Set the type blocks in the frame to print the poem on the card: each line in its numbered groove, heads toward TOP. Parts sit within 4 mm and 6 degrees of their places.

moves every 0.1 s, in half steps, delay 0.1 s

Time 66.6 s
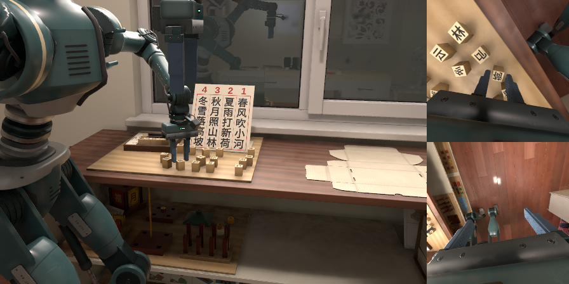C517 R488527409500600500488500401110e424464372 L472614564499600500410499456033e438519617

L500516500e512500497
L500508500e508496499
L502502499499502498500
L500500500
L500500500500500500467
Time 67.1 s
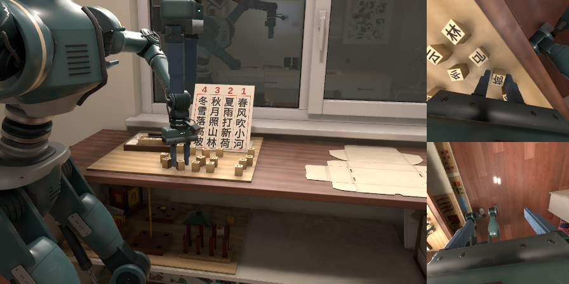C517 R488527409500600500488500401110e424464372 L473616564500600500410500456033e439519616

hold
L500500500
hold
hold
hold
L500484500
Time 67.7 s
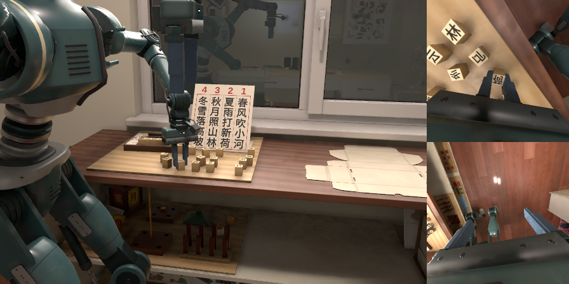C517 R488527409500600500488500401110e424464372 L473616564499600500410500456023e439519616

L500466500
L499442503
L496428511500496500500
L490436537500486500500
L484454566500474500500
